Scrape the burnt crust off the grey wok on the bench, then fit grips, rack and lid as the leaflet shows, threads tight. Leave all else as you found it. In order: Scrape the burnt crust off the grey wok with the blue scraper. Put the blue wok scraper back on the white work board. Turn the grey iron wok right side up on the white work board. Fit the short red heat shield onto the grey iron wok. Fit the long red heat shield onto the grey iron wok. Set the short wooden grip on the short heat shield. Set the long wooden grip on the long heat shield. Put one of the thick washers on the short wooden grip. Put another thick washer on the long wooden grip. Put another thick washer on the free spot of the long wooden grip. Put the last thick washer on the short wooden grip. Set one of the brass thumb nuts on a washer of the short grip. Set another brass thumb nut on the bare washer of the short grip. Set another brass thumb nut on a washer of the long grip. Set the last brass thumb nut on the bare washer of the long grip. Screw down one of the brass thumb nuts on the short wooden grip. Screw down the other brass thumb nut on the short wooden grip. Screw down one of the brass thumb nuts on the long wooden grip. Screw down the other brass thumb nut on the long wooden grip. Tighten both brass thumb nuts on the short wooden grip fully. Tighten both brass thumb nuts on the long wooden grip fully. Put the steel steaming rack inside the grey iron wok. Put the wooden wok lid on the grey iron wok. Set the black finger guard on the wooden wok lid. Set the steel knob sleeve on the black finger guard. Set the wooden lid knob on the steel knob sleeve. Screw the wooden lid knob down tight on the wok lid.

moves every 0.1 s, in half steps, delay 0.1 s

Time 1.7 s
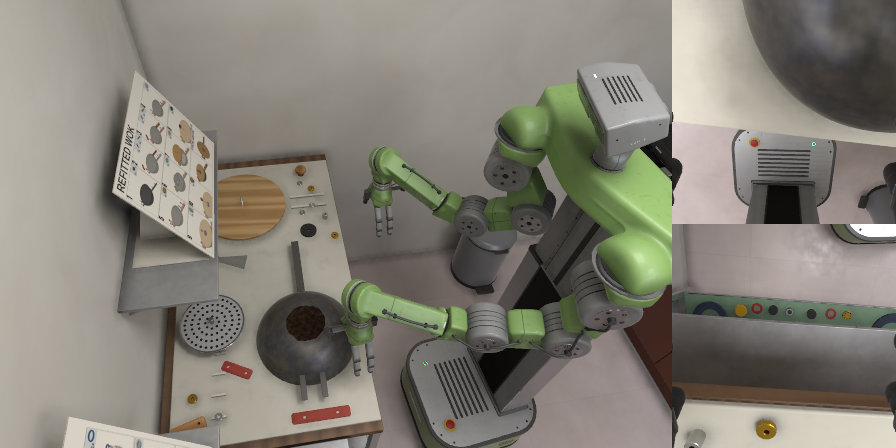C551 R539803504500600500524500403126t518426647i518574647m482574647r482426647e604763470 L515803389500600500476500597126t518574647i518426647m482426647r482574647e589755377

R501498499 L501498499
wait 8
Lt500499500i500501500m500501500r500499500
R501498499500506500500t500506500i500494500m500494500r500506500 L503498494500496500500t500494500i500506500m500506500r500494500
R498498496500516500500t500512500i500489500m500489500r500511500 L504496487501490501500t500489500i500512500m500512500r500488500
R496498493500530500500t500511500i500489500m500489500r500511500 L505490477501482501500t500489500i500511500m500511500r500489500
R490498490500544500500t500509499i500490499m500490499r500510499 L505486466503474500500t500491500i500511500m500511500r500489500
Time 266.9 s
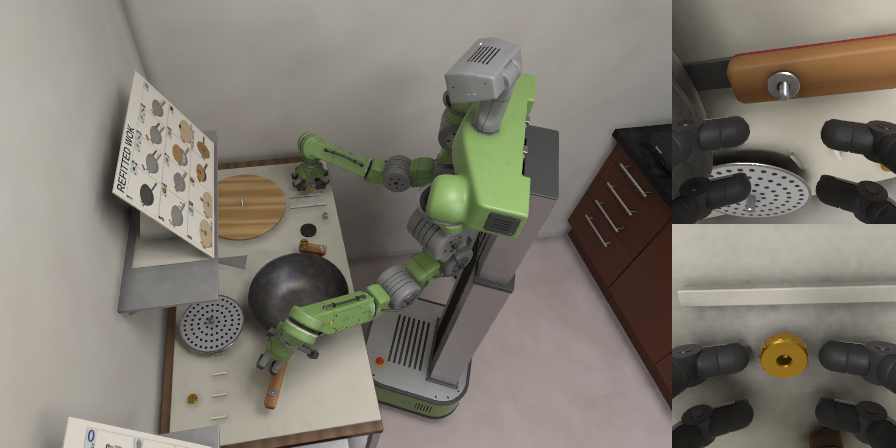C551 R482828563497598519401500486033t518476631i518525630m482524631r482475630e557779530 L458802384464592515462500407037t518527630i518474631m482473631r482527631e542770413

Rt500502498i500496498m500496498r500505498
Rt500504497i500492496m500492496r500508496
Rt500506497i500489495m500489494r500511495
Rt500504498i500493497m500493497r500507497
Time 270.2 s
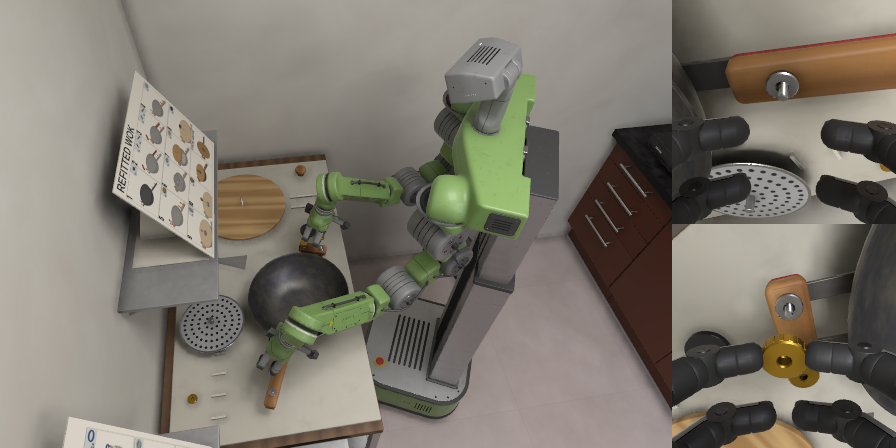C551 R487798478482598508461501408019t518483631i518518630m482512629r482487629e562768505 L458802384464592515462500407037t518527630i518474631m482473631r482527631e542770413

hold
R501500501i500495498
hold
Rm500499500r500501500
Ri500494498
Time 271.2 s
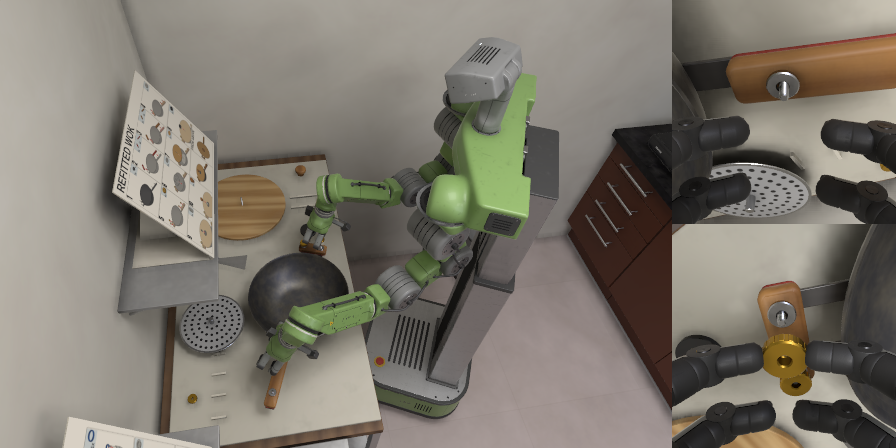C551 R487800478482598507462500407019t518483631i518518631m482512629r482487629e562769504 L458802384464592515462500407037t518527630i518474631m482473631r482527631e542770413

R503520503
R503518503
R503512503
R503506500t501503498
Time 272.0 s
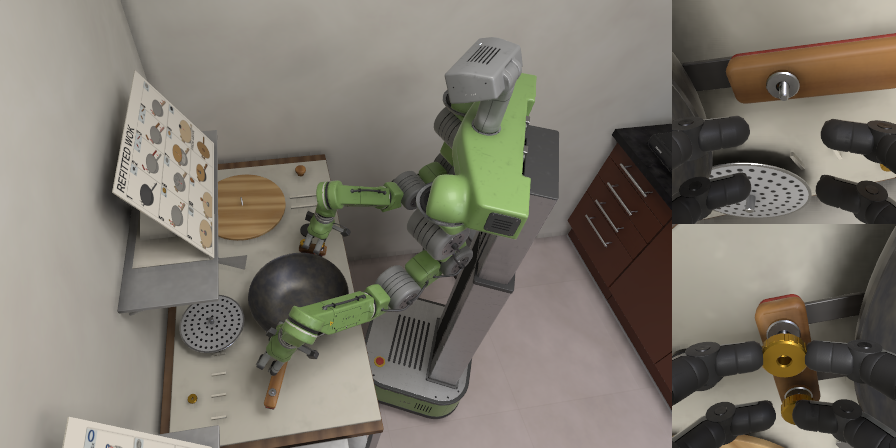C551 R487806478482598507462500407019t519483631i518518631m482512629r482487629e563773505 L458802384464592515462500407037t518527630i518474631m482473631r482527631e542770413

hold
R503498503
hold
hold
R501498501
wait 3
R503500503
R503502503
R503504503
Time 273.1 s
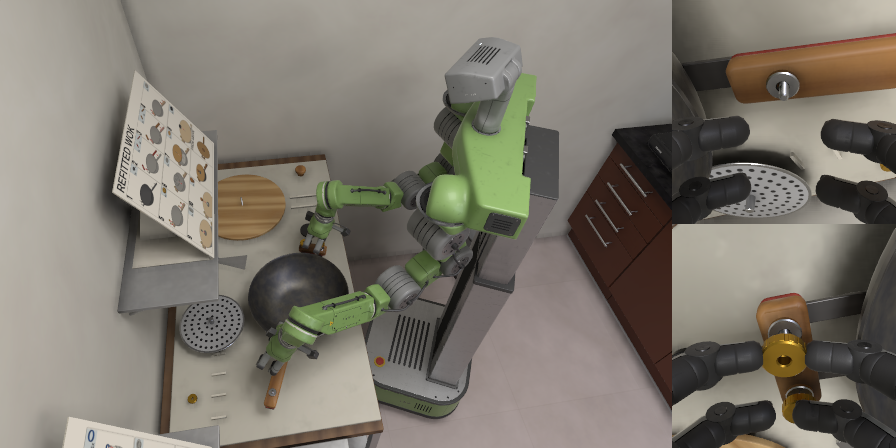C551 R487806478482598507462500407019t519483631i518518631m482512629r482487629e563773505 L458802384464592515462500407037t518527630i518474631m482473631r482527631e542770413

R501504501
R501504501
R501504501
R503504500
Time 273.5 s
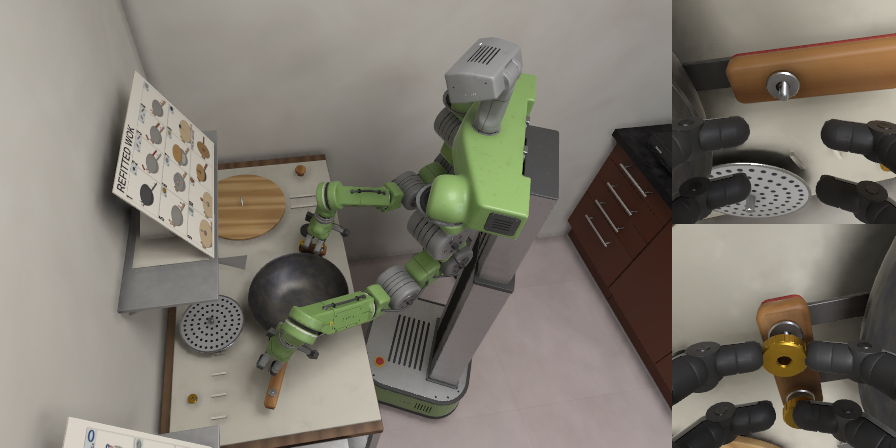C551 R487807478482598507462500407019t519483631i518518631m482512629r482487629e563773505 L458802384464592515462500407037t518527630i518474631m482473631r482527631e542770413

hold
R503500503
R503500503
hold
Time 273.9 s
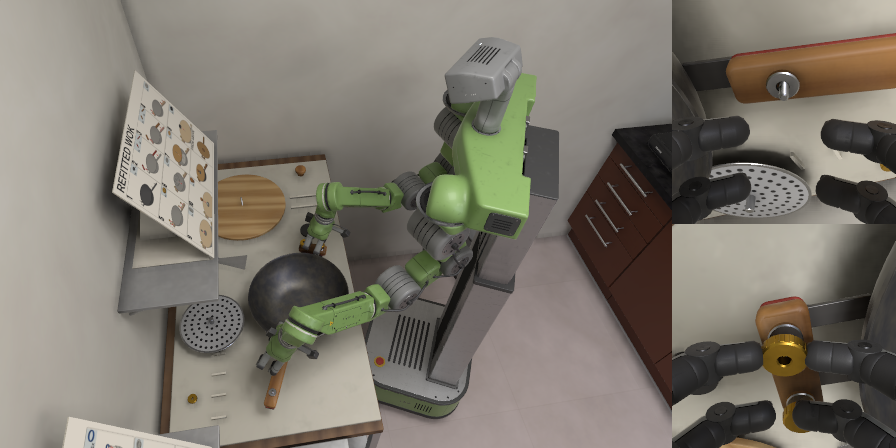C551 R487808478482598507462500407019t519483631i518518631m482512629r482487629e563774505 L458802384464592515462500407037t518527630i518474631m482473631r482527631e542770413

Rt500502499i500496498
Rt500501500i500498500
Rt500499500i500501500m500501500r500499500
Ri500501500m500502500r500498500
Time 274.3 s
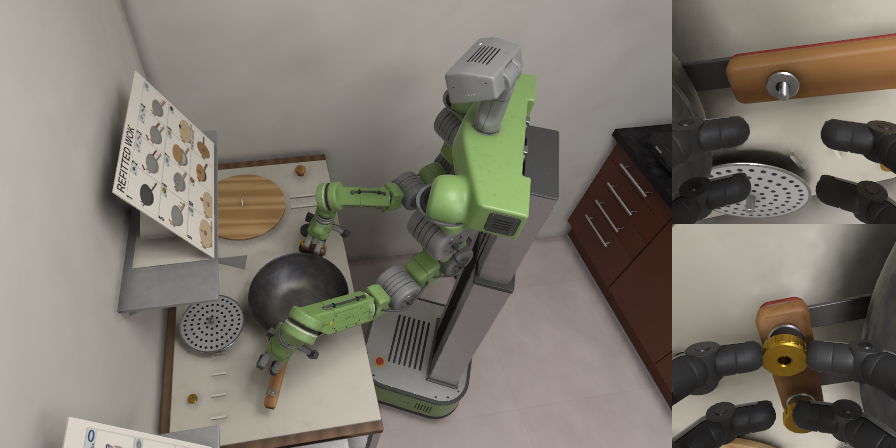C551 R487808478482598507462500407021t519483631i518519632m482512629r482487629e563774505 L458802384464592515462500407037t518527630i518474631m482473631r482527631e542770413

Rt500498500i500501499m500503500r500497500
Rt500497500i500502499m500503500r500497500
Rt500494500i500505500m500507501r500493501
Ri500505500m500508501r500493501
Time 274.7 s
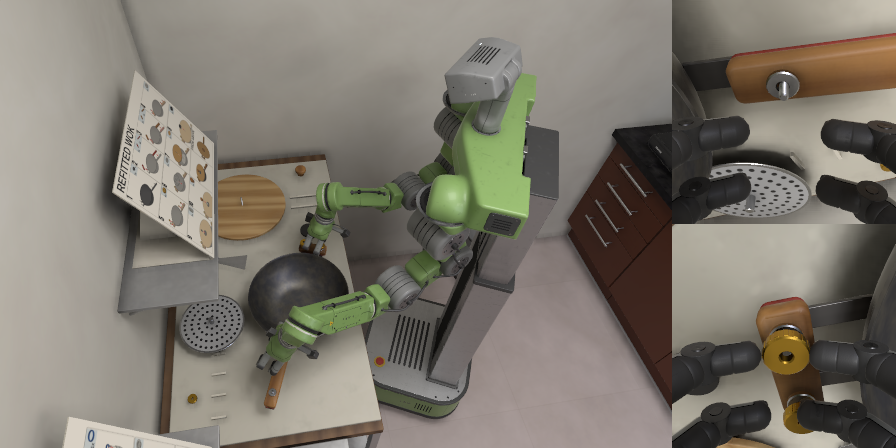C551 R487808478482598507462500407027t519479631i518522631m482516629r482483629e563774505 L458802384464592515462500407037t518527630i518474631m482473631r482527631e542770413

Ri500503500m500507501r500494501
Ri500500499
Ri500499500r500498501
Ri500499500
Rt499499500i500501500m500503501r500497500
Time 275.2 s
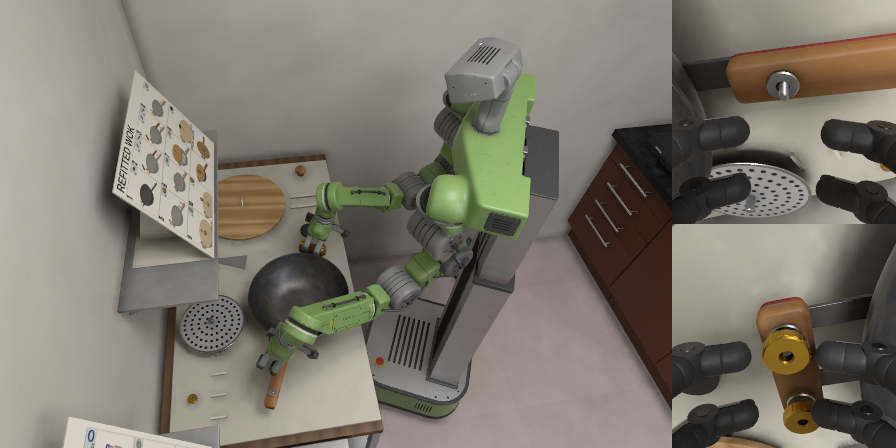C551 R487808478482598507462500407033t519476631i518524631m482523630r482477631e563774505 L458802384464592515462500407037t518527630i518474631m482473631r482527631e542770413

Rt499496500i500504500m500505501r500495500
Rt500496500
Rm500503500
hold
hold
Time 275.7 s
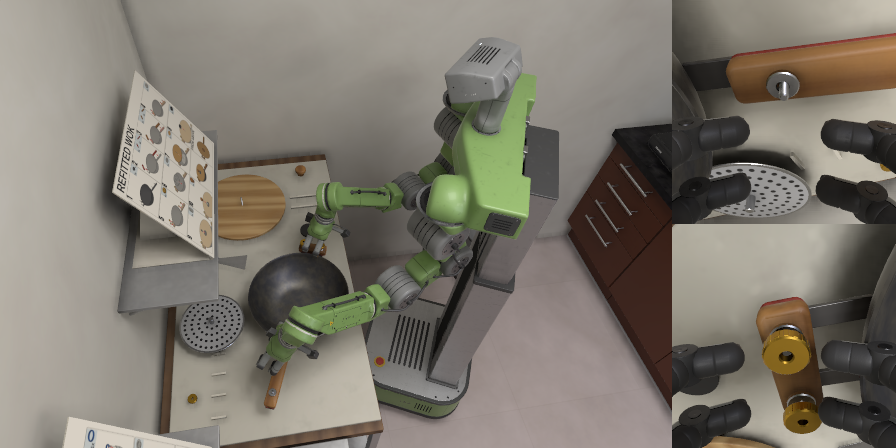C551 R487808478482598507462500407041t519472631i518528631m482528631r482472631e563774505 L458802384464592515462500407037t518527630i518474631m482473631r482527631e542770413

R503498500
R503496500
R501492499
R500482500
R501474501
R503474503
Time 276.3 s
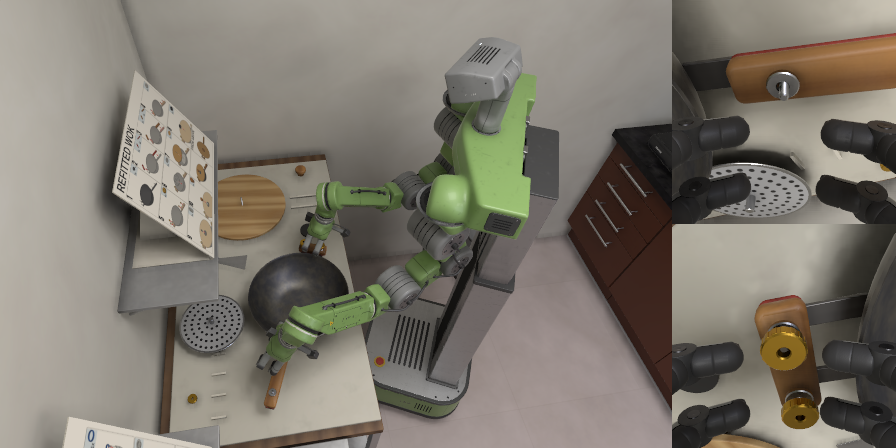C551 R487805478482598507462500407041t519471631i518528631m482528631r482472631e563772505 L458802384464592515462500407037t518527630i518474631m482473631r482527631e542770413

R504480501
hold
hold
R501498501
